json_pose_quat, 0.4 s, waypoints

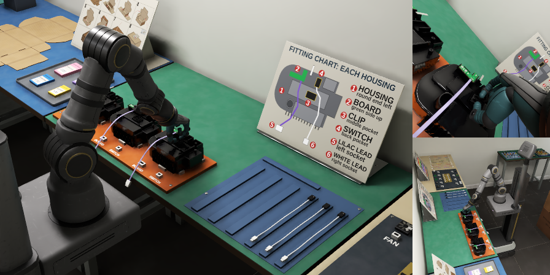R 471 91 76, 0 0 -100, 100 0 0, 5, tips 15 25 91, 15 49 92, 5 37 53. Base. Camera -518 -1065 1079, 58 61 -55, 72 -69 -1
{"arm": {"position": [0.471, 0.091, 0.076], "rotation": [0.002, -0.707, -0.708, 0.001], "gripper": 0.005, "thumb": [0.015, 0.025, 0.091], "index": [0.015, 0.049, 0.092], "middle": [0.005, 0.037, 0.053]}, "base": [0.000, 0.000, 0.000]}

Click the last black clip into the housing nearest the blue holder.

{"arm": {"position": [0.472, 0.091, 0.072], "gripper": 0.000, "thumb": [0.016, 0.032, 0.088], "index": [0.016, 0.043, 0.089]}}
